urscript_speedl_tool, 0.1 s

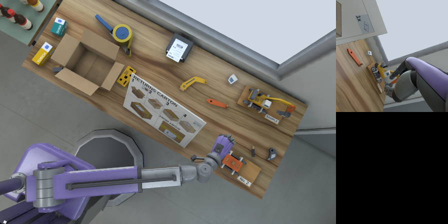R 285 1188 -10, 57 81 14, 26 -34 90, 6, tips 15 29 122, 15 66 123, 6 36 87, -9 32 78, -18 32 70. Base. Camera 1416, 1 99 10, 100 -1 0

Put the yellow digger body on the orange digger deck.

speedl(in_tool([0.004, 0.001, -0.010, 0.00, 0.00, 0.00]), a=5)
rq_move(236)
set_thumb([0.000, 0.000, 0.000])
set_index([0.000, 0.000, 0.000])
set_middle([0.000, 0.000, 0.000])
set_ring([0.000, 0.000, 0.000])
set_little([0.000, 0.000, 0.000])
set_base([-0.079, 0.098, 0.00])
